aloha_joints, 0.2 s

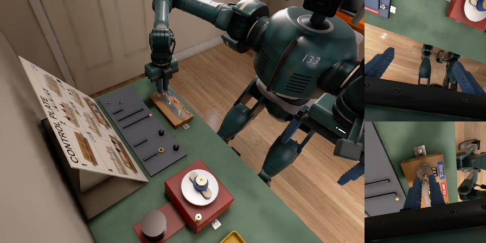R joints 109 73 -107 124 -84 88 -34, 362 -304 66, 0 0 -100, -99 11 0, 16. L joints 149 42 -123 97 -48 97 -135, 403 223 295, 0 0 -100, 0 -100 0, 110. Torso joints 255. Base. Camera 762 209 678, -45 -44 -78, -74 67 5
[2.603, 0.729, -2.142, 1.695, -0.844, 1.692, -2.351, 1.00, 1.906, 1.278, -1.863, 2.162, -1.474, 1.541, -0.594, 0.14, 0.255, 0.000, 0.000, 0.000]

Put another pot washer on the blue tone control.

[2.603, 0.729, -2.142, 1.695, -0.844, 1.692, -2.351, 1.00, 1.884, 1.279, -1.874, 2.164, -1.496, 1.518, -0.594, 0.13, 0.255, 0.000, 0.000, 0.000]
